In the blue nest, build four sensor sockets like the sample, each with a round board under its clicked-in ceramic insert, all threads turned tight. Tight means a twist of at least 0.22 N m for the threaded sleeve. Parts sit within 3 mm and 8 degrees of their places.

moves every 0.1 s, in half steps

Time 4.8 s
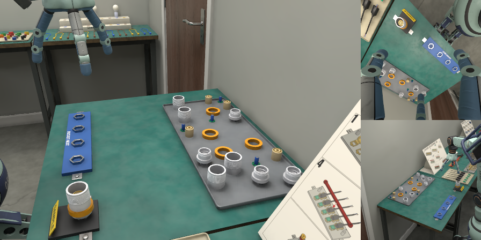C528 R448542391500600499455501589142t500418647i571541647m429541647e366470419

Re501542508
R502500500e501544508
Re503544510
Re503544510
Re506544511
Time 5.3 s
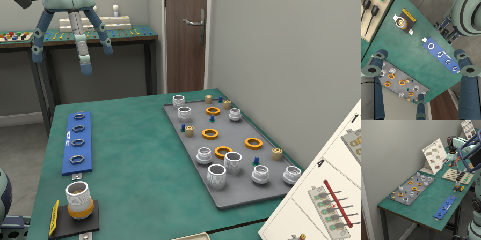C528 R448542391500600499455501589142t500418647i571541647m429541647e366482421

Re508546511
Re510546511
Re512546510
Re514546510
Re514546510
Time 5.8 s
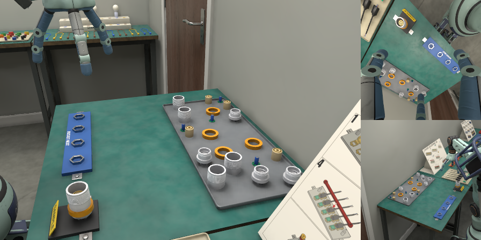C528 R448542391500600499455501589142t500418647i571541647m429541647e369495424

R502502500e516544510
Re515538506
Re511528504
Re509520503
Re506516501
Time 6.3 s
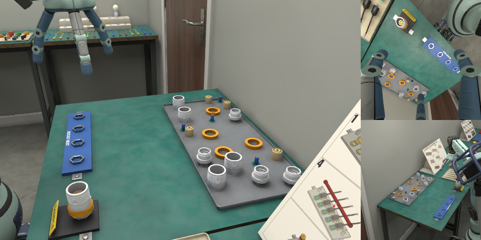C528 R448542391500600499455501589142t500418647i571541647m429541647e372504426

Re504514501
R500502500
hold
hold
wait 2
B504496495
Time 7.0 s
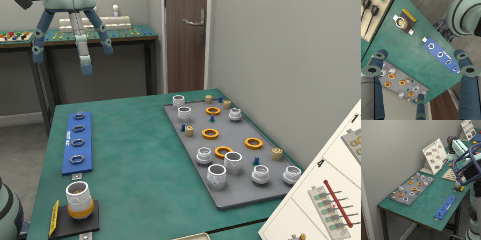C528 R448542391500600499455501589142t500418647i571541647m429541647e373506426

B511489487
B518480478
B524474471
B528470466
B529468464
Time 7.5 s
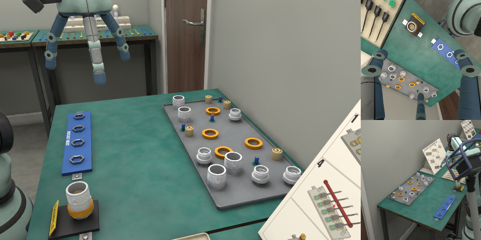C528 R459542378500600499463501593142t500418647i571541647m429541647e388506420

B528468464
B526470467
B522476472
B516483480
B509491489
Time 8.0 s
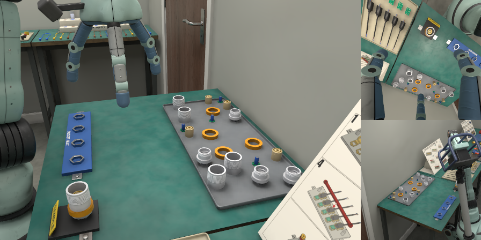C528 R473543359500600500474500597142t500418647i571541647m429541647e407506409

hold
hold
hold
hold
hold
hold
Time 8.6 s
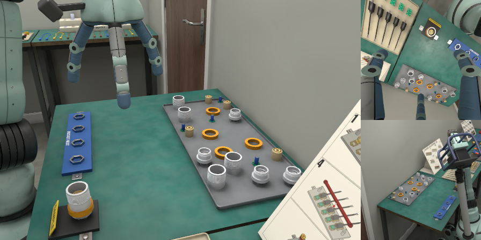C528 R474542359500600499475501597142t500418647i571541647m429541647e408506409

R505498509t500504500i496498500m504498500
R514496520500502500500t500512500i490494500m510494500
R526504535500508500500i490494500m510494500
R535514547500514500500t500510499i491495499m509495499
R545522562500518500500t500507500i491495500m509495500
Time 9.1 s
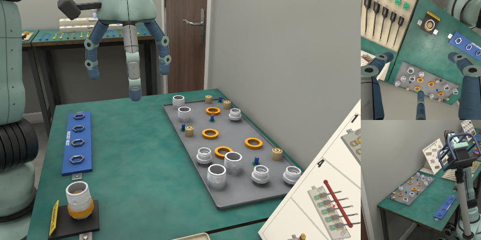C528 R479543366500600499480501598122t500430647i560534647m440534647e407505408

R551530573502524499500t500506500i490495500m510495500
R555534578502526499500t500505500i490494500m510494500
R555536578502526499500t500506500i490494500m510494500
R555538578502528499500t500507500i490494500m510494500
R556540579502528499500t500508500i490494500m510494500
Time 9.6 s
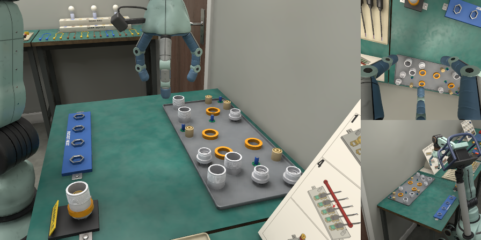C528 R494553387499600499505501600094t500440647i545526647m455526647e410506403

R557540577501526497500t500508500i490494500m510494500
R557542577501526497500t500509500i490494500m510494500
R554542576502528499500t500509500i489494500m511494500
R555542578502528499500t500510500i490494500m510494500
R554542576502526499500t500512500i495497500m505497500
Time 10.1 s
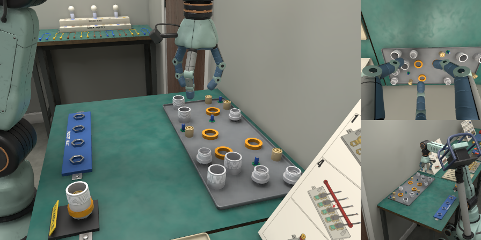C528 R509564408499600499530501595062t500454647i531518647m469518647e423509403

R554544576502526499500t500512500i496498500m504498500
R556546575502528499500t500512500
R554544576502528499500t500507498i488493496m512493496
R554544574501526497500t500504500i499499500m501499500
R554546574501526497500
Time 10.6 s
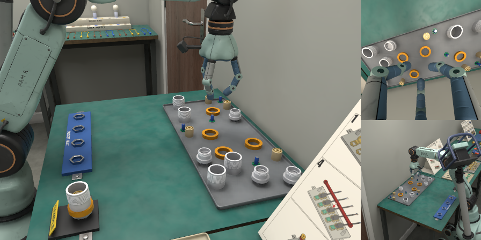C528 R524576429500600499553501585038t500469646i522513645m478513645e440517409

R554548574502526499500t500501501
R553548572500526500500
R549546567500526500500m499501500
R546546564502526499500
R537540552502526499500
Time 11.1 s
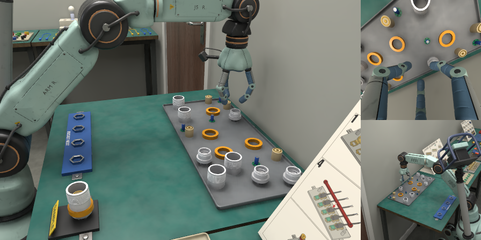C528 R538589448499600499573501569045t500469647i526515647m474515647e457532419

R527534539501528497500
R520526525501528497500
R513520517502524499500
R505514509500520500500
R501508502500516500500
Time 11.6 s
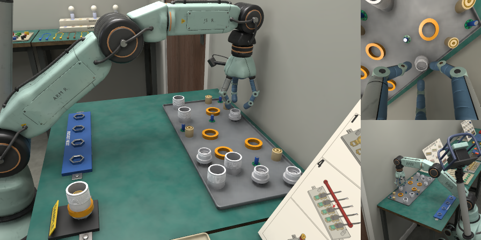C528 R543596455500600500587500549045t500469647i526515647m474515647e462540423

R500504500500510500500
hold
R500502500
hold
hold
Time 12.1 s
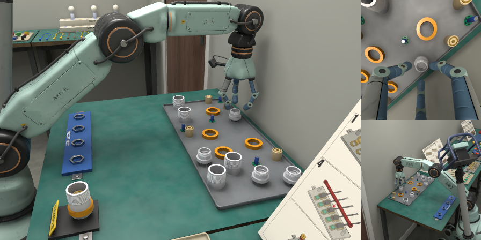C528 R543596455500600500589500545045t500469647i526515647m474515647e462540423

hold
R499506503
R499514503
R499520503
R498522501
R500518500
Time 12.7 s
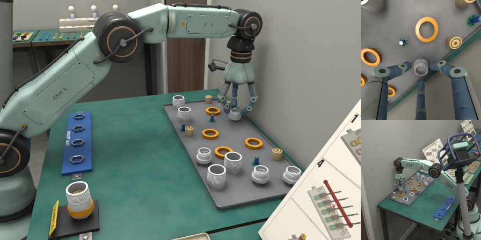C528 R542600455500600500589500545045t500469647i526515647m474515647e462540423

R500514500
R500508500
R500504500
hold
hold
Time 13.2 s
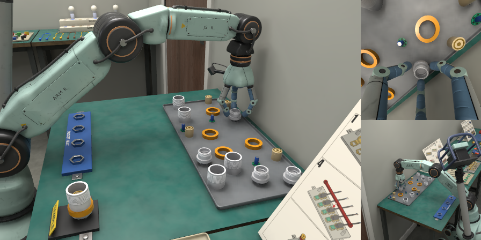C528 R542602455500600500589500545045t500469647i526515647m474515647e462540423

hold
Rt500505500i495497500m504497500
hold
Rt500505500m504497500
Rt500505500i495497500m505498500
Rt500505500i495497500m505498500
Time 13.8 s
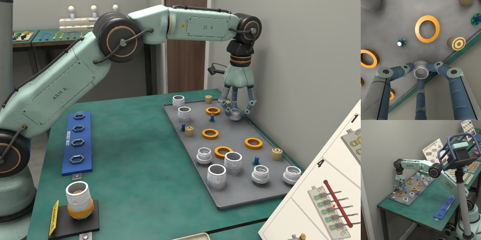C528 R542602455500600500589500545032t500476647i520511647m479512647e462540423

Rt500505500i495497500m505498500
Rt500505500i497499500m505497500
Rt500503499i495497498m505497498
Rt500508496i488494494m511494494
Rt500512493i482490490m517490490
R500498500t500513494
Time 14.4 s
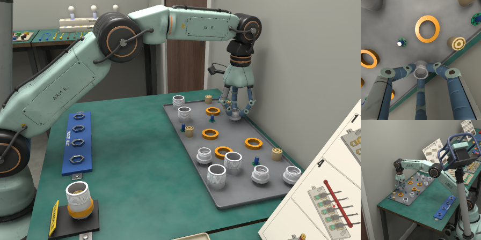C528 R542602455500600500589500545026t500480646i518510647m482511646e462540423

R500490500
R498478501500498500500
R494462500500494500500
R474454499500490500500
R444458500500486500500
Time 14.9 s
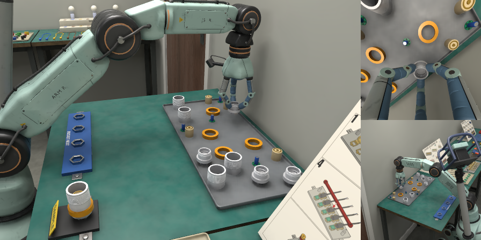C528 R540595455500600500587500549025t500480646i518510647m482510646e460537422

R417466501500484500500
R403476503500484500500
R396484501500486500500
R392488502501486502500
R391490500501484502500
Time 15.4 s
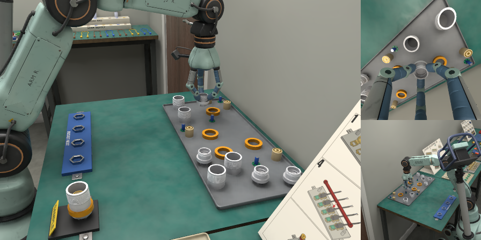C528 R514589456501600500579499561025t500480646i518510647m482510646e437517415

R394494502499484503500
R392496502499484503500
R394496502501484502500
R394498502501484502500
R394500502499484503500
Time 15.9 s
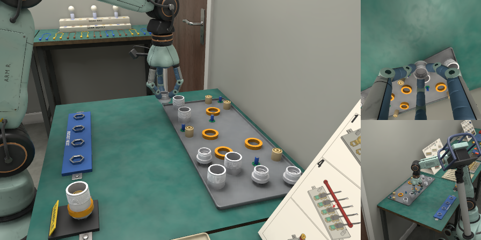C528 R484588456501600500568499573025t500480646i518510647m482510646e417507404

R392502502499484503500
R394502502501484502500m516492492
R392504502501484502500
R394506502499486503500
R394506503499484503500
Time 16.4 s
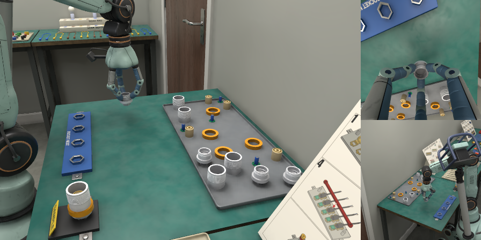C528 R454589456501600500557499582025t500480646i518510647m482511646e404505389

R392508502501484502500
R396510503501484502500
R403512503499484503500
R415512502499484503500t500511495i482492491
R430512503500484504500
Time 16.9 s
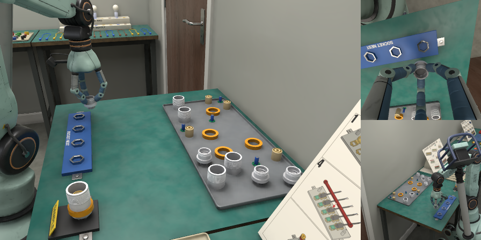C528 R427592457501600500543499590025t500480646i518510647m482511646e407507376

R449512502499484503500
R467512502501486502500
R479512501501486502500
R490510502501488502500
R499506503501492502500
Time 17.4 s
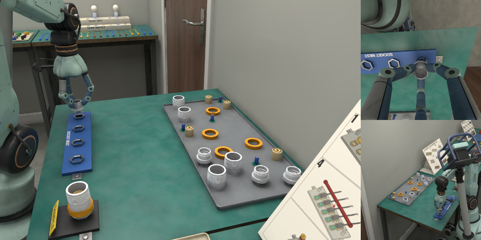C528 R419596457501600500531500595025t500480646i518510647m482511646e410508375

R500504500
hold
hold
hold
R501502502501500502500
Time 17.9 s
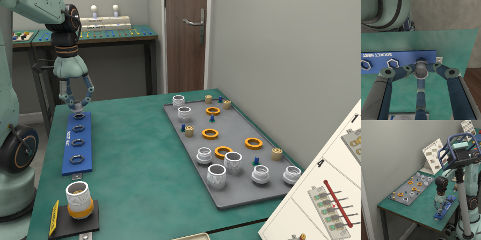C528 R418596457500600500529500596025t500480646i518510647m482511646e410508375

R501506504501500504500
R501514502
R500518500
R500514500
R500510500
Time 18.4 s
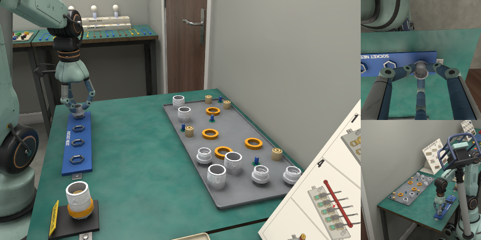C528 R419600458498600501529500596025t500480646i518510647m482511646e409507376

R500508500
R500508500
R500506500
R500504500
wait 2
R500500500t500508496i486494493m512494494
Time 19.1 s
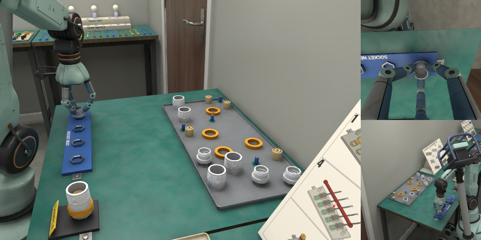C528 R419602458498600501529500596025t500480646i518510647m482511646e409507377

R500498500t500503499i495498498m504498498
Rt500499500i501500500m499500500
R500496500t500497500i503501500m498501500
R500488500t500495500i504502500m496502500
R501478497t500491500i508505500m493504500
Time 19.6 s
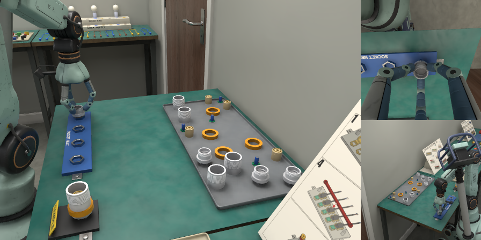C528 R419600458498600501529500596031t500477646i521511647m479512646e409507377

R515470490
R535466480i504503500m496502500
R558470465t500499500
R574478453
R583486447499498498500
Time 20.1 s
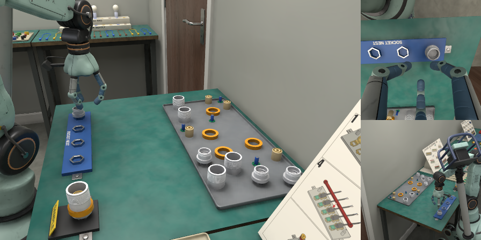C528 R430592450498600501529499596045t500469646i526515647m473515647e401507372

R587490446
R589492447
R587494448
R588496445
R588498445
